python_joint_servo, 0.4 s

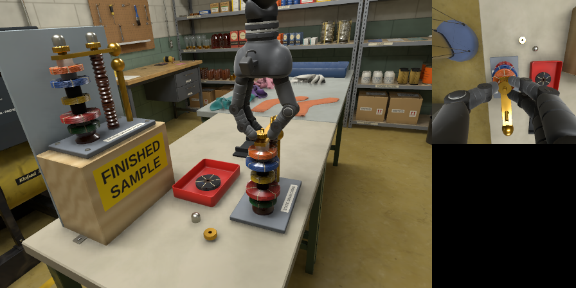R joints -14 120 15 130 -70 21 169, 520 -492 1099, -1 0 -100, 88 -47 0, 16, tips 0 -22 176, 15 17 178, -15 18 178. Torso joints 703. Base. Camera 560 31 1306, 11 -91 -41, -99 -8 -8
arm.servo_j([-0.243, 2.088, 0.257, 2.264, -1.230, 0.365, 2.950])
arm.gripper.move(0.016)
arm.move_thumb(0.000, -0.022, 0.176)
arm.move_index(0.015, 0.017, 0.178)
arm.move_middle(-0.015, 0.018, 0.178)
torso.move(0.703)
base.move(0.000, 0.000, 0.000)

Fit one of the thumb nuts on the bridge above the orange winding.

arm.servo_j([-0.245, 2.095, 0.258, 2.266, -1.229, 0.362, 2.927])
arm.gripper.move(0.014)
arm.move_thumb(0.000, -0.023, 0.176)
arm.move_index(0.015, 0.018, 0.178)
arm.move_middle(-0.015, 0.019, 0.178)
